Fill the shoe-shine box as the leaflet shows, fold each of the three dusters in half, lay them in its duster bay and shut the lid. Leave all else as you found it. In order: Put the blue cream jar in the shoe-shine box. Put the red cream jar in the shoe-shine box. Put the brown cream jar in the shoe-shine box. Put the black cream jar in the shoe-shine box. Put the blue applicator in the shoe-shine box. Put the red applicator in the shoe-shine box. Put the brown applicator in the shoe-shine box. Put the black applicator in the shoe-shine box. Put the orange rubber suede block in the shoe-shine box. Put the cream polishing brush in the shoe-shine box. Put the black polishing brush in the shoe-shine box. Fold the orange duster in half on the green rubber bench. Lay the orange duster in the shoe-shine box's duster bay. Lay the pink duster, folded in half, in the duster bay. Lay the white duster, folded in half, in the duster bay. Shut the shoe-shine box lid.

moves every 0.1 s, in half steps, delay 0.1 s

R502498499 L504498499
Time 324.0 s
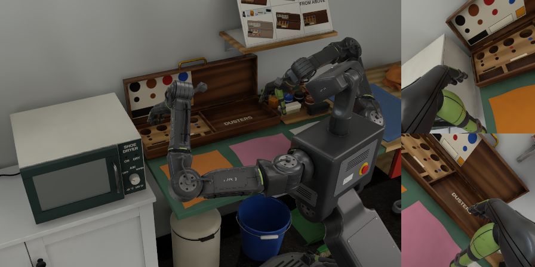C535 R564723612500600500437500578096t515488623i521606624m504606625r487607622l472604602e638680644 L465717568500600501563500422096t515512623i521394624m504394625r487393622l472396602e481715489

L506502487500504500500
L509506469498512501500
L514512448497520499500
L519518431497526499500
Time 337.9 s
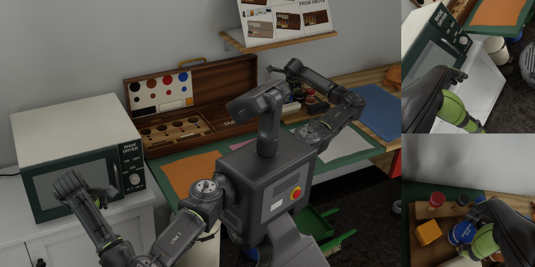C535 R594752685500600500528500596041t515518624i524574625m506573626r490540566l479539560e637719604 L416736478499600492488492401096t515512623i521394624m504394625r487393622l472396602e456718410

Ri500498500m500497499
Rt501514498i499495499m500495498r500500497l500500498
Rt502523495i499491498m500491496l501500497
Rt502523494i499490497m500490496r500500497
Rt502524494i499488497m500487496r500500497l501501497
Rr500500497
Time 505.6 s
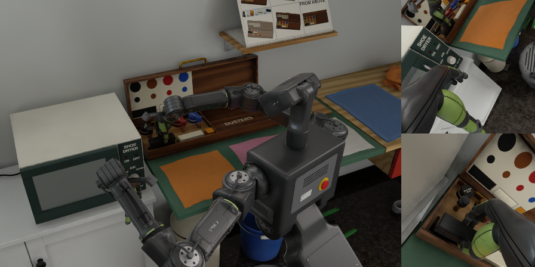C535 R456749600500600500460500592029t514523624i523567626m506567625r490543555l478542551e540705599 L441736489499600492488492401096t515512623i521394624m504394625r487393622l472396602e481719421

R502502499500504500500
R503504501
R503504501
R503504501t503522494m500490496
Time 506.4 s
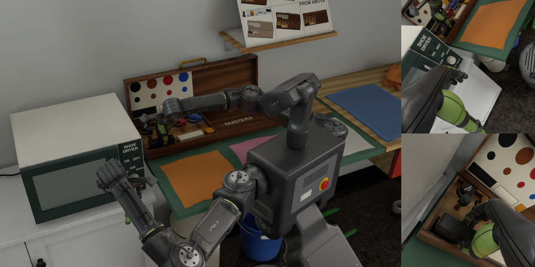C535 R456751600500600500463500593029t515523624i523567626m506567625r490543555l478542551e540706598 L440736489499600492488492401096t515512623i521394624m504394625r487393622l472396602e481719421

hold
R503496501t502517496i499491498m500493498
Rt501506499i500497499m500498499
R503494501t500499500i500501500m500501500
R503494501t500497500i500503500m500503500
R503492501t500495500i500505500m500505500
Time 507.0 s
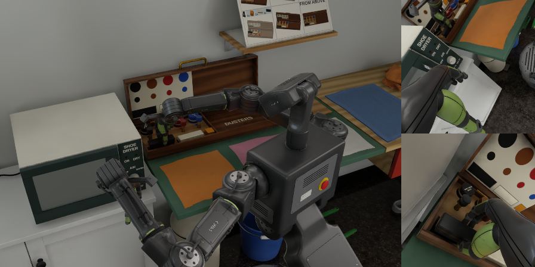C535 R456751600500600500463500593033t515521624i524569626m506569625r490543555l478542551e540706598 L440736489499600492488492401096t515512623i521394624m504394625r487393622l472396602e481719421

Ri500507500m500506500r500500503l501498504
Rt500499500i500505500m500504500r500499504l500499503
Rr500498507l501498506
Rr500499503l500500503
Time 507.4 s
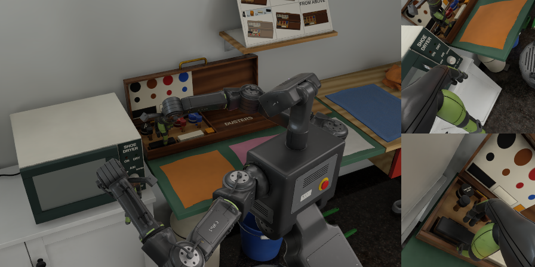C535 R456750600500600500463500593042t515518624i524575626m506574625r490541560l478540555e540706598 L441736489499600492488492401096t515512623i521394624m504394625r487393622l472396602e481719421

Ri500499500r500500502l500500503
R502496499t500495500i500505500m500506500r500500502l500500502
R504486499t500490500i500510500m500510500
R504478494500496500500m500509500r500500502
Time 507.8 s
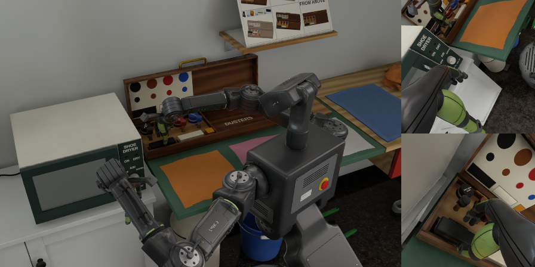C535 R456749600500600500463500593051t515514624i524580626m506580625r490541563l478540558e540705598 L440736489499600492488492401096t515512623i521394624m504394625r487393622l472396602e481719421

R510472481500490500500r500500502l501500501
R519472465498484501500r500500502
R527480443498476501500
R534490425500470500500r500499501
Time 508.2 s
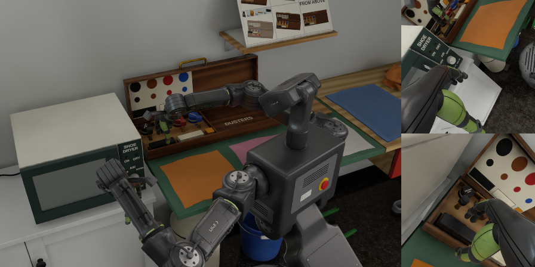C535 R458745594500600500455500589061t515509624i524585626m506585625r490541565l479539559e541703599 L440736489499600492488492401096t515512623i521394624m504394625r487393622l472396602e481719421

R536494416500468500500
R536494416500468500500
R536494416498468501500e508474499
R536494420497468499500
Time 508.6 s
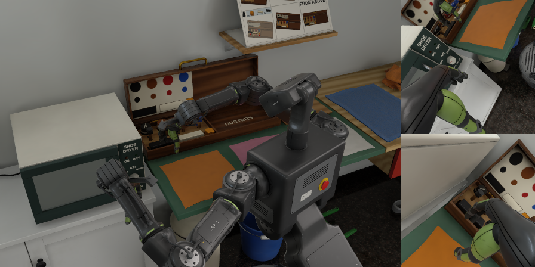C535 R467743574499600501433499574061t515509624i524585626m506585625r490540566l479539559e545698603 L441736489499600492488492401096t515512623i521394624m504394625r487393622l472396602e481719421

R532496437499476498500
R522496455499482498500
R510498477
hold
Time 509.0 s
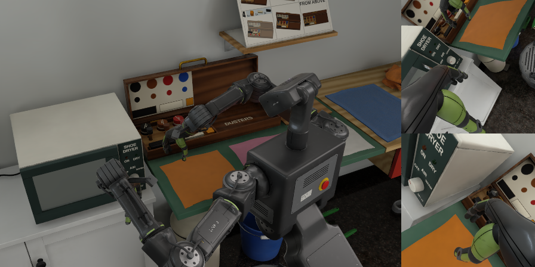C535 R471743564500600500423500564061t515509624i524585626m506585625r490540566l479539559e545696602 L441736488499600492488492401096t515512623i521394624m504394625r487393622l472396602e481719421

hold
R501498504
hold
hold
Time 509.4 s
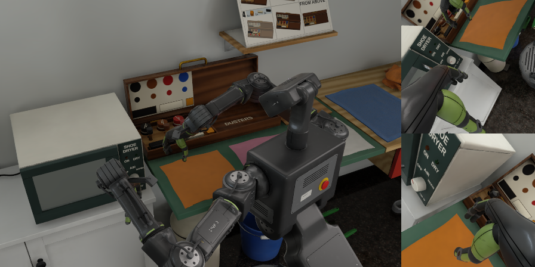C535 R471743563500600500423500564061t515509624i524585626m506585625r490540566l479539559e545696602 L441736489499600492488492401096t515512623i521394624m504394625r487393622l472396602e481719421

R501498502
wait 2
B499500499
B492496491
B480489475
B466481458
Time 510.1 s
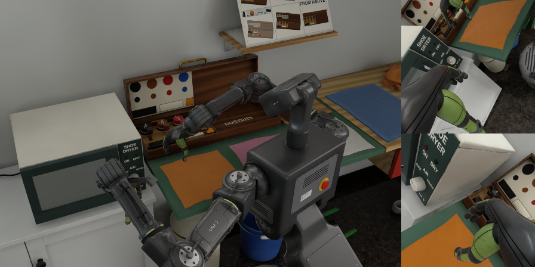C535 R473743565501600500425501566061t515509624i524585626m506585625r490540566l479539559e552696601 L441737490500600492486492401096t515512623i521394624m504394625r487393622l472396602e481719423

B456476447
B451474442
B453475443
B459479450
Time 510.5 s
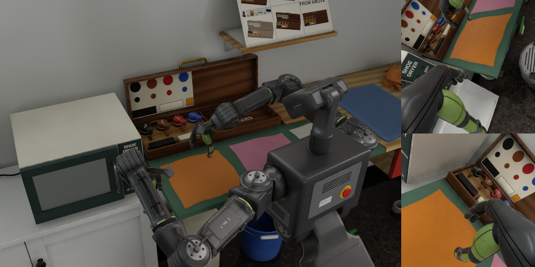C535 R503742570500600500436500577061t515509624i524585626m506585625r490540566l479539559e587696594 L460736501497600492471491405096t515512623i521394624m504394625r487393622l472396602e488719429

B470484463
B484492480
hold
hold
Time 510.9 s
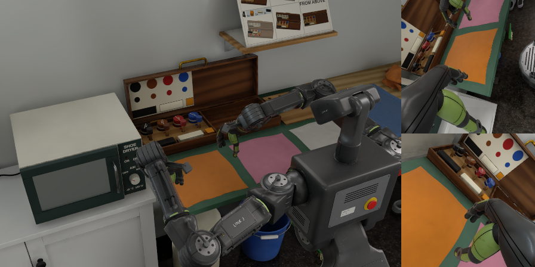C535 R520742570500600500443500582061t515509624i524585626m506585625r490540566l479539559e600696588 L470736506497600492462492408096t515512623i521394624m504394625r487393622l472396602e490719431

hold
hold
hold
hold
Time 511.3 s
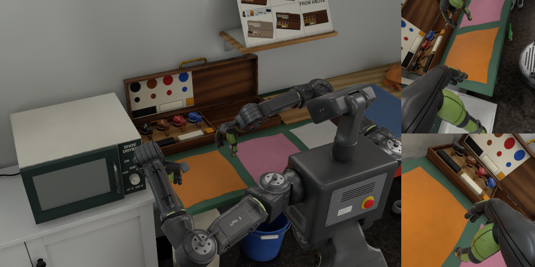C535 R518743571501600500443500582061t515509624i524585626m506585625r490540566l479539559e600696589 L468737507497600492462492408096t515512623i521394624m504394625r487393622l472396602e490719431

hold
hold
hold
hold
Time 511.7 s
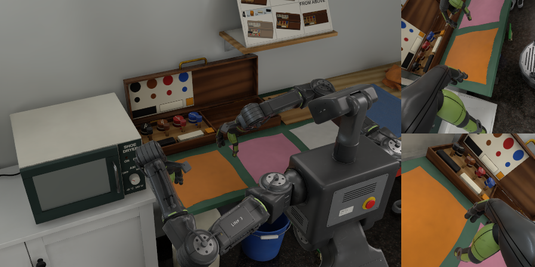C535 R518743571500600500443500582061t515509624i524585626m506585625r490540566l479539559e600696588 L469736507497600492462492408096t515512623i521394624m504394625r487393622l472396602e490719431

hold
Li501500500r500511501l500502501
Li502500500m501500500r500542494l502524507
Li502500500m502500500r502563467l506554496
Lr503550448l507561468
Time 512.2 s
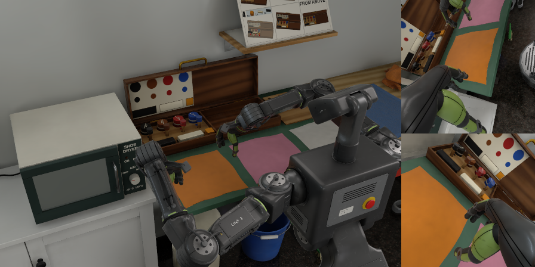C535 R518743571500600500443500582061t515509624i524585626m506585625r490540566l479539559e600696588 L469736507497600492462492408096t515512623i522395624m505394625r487423620l473411608e490719431

Lr502523457l505538455
Ll501511465
Ll500500486
Lt500499500i501501500m500501500r500499495l500499494
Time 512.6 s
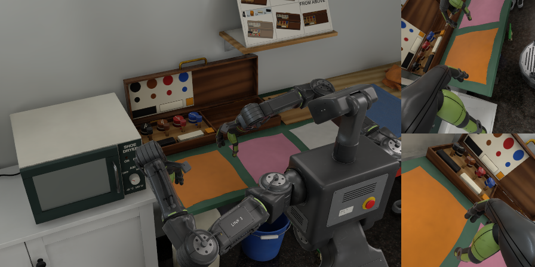C535 R518743571500600500443500582061t515509624i524585626m506585625r490540566l479539559e600696588 L469736507497600492462492408096t515512623i523394624m506394625r490461571l478462564e490719431

R503502501 L502502512500496500500t500488501i501515501m500512500
R502508499 L504510528502488499500i500515501
R502516499 L506518549504480500500t500486501i500513500m500512500
R501524497 L506524566504474500500t500489500i500505500m500512500
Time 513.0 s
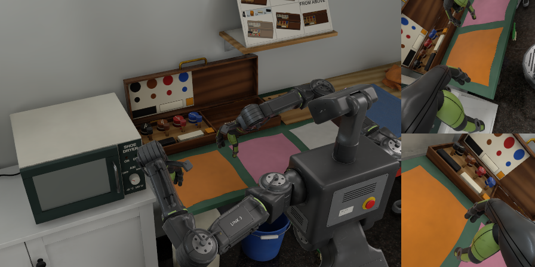C535 R518744571500600500443500582061t515509624i524585626m506585625r490540566l479539559e600696589 L469738510498600493467493406080t515501624i524409625m506405625r490460566l478461560e489718432

R502526499501498502500 L506528577504470500500t500494500i500505500m500505500
R502526499 L506530579506468500500t500495500m500505500
R502526499 L506530579506468500500t500495500i500503500l501500499
R501524497 L508528576506468500500t500486499i500506500m500507499r500500497l501500498
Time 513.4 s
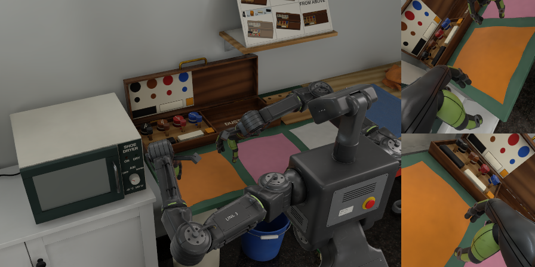C535 R518751570500600500443499582061t515509624i524585626m506585625r490540566l479539559e600700589 L470745529500600496492496400062t515491624i524415625m506414625r490460566l479461560e484717438

R502524499 L508528576507468502500t500495500i500504500m500503500r500500499l500500499
R502522499 L507530574507468502500t500504500i500499500m501500500r500500501l500500501
R502522499 L506530566504472500500l500500501
R502522499 L505532552504480500500t500505500m500498500r500500501
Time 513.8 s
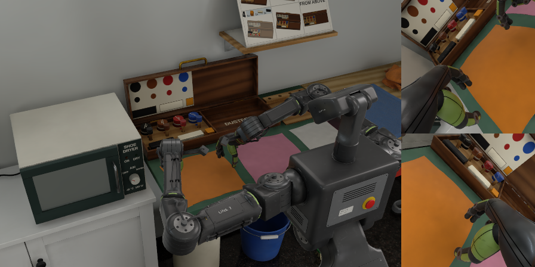C535 R518756570500600500443499582061t515509624i524585626m506585625r490540566l479539559e599702590 L472752545500600500515500401059t515490624i524416625m507416625r490460566l479461560e478717447

R504522499 L504534533503488501500
R504518499 L503536518
R502514499 L504530511
R502512499e494520500 L503522507
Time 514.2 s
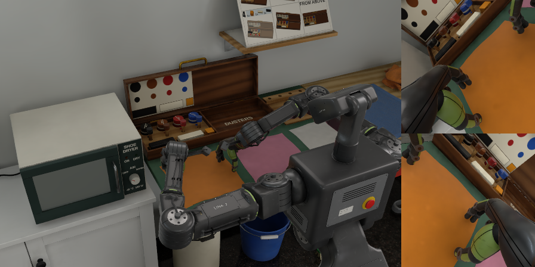C535 R518760570500600500443500582061t515509624i524585626m506585625r490540566l479539559e599704590 L472759550500600501520501402061t515491624i524415625m506415625r490460566l479461560e476717450

Re497524503 L501512504
R503502501 L503504501
R503498501502500499500
hold
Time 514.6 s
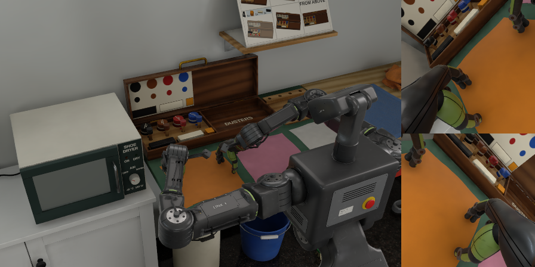C535 R518762570500600501443499582061t515509624i524585626m506585625r490540566l479539559e598707591 L472762551500600501520501402061t515491624i524415625m506415625r490460566l479461560e476718451

hold
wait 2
R503498497 L502496499
hold
hold
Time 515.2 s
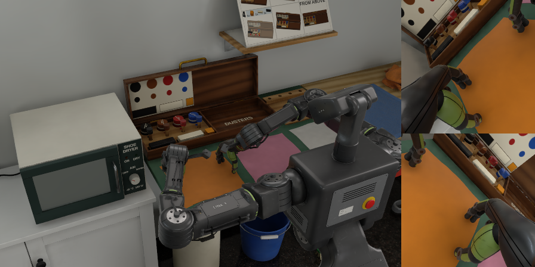C535 R518762570500600501443499582061t515509624i524585626m506585625r490540566l479539559e598707590 L472762550500600501520501402061t515491624i524415625m506415625r490460566l479461560e476718451

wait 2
R502502499 L502500499
R502504499 L502504499
R502506499 L504506499
R503506501 L504504500
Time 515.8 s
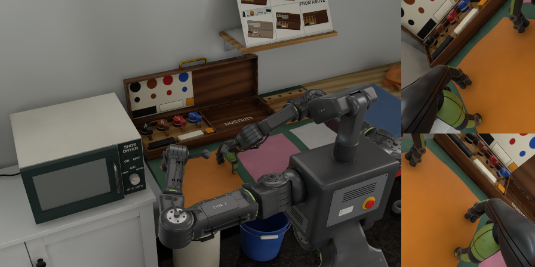C535 R518762570500600501443499582061t515509624i524585626m506585625r490540566l479539559e598707590 L472763550500600501520501402061t515491624i524415625m506415625r490460566l479461560e476718450

R503506501 L503504501
R503506501 L503504501
L502506499
hold
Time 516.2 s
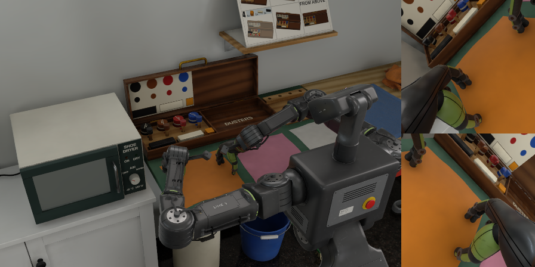C535 R518763570500600501443499582062t515509624i524585626m506585625r490540566l479539559e598708590 L472763550499600501520501402061t515491624i524415625m506415625r490460566l479461560e476718450

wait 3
Rt500506500i500496499m500495500 Lt501494500i500505500m501505500
hold
Ri500495500m500495500 L503504501t500494500i500505500m500505500
R503504501i500495500m500495500 Li500505500m500505500
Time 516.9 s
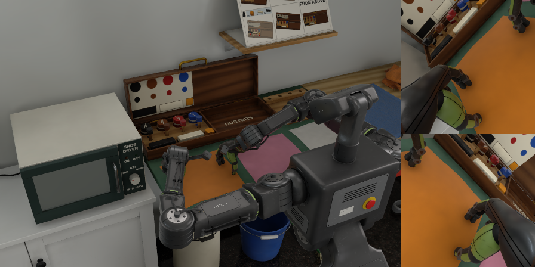C535 R518763570500600501443499582058t515509624i524581625m506582625r490540566l479539559e598708590 L472763550499600501520501402058t515491624i524419625m507417625r490460566l479461560e476718450

Ri500495500m500495500 L501504502i500505500m500505500
Ri500495500m500495500 Lt501499500i500505500m500505500
Rt500501500i500496500m500495500 Li500505500m500505500
R503506501i500496500m500495500 L502506499i500505500m500505500
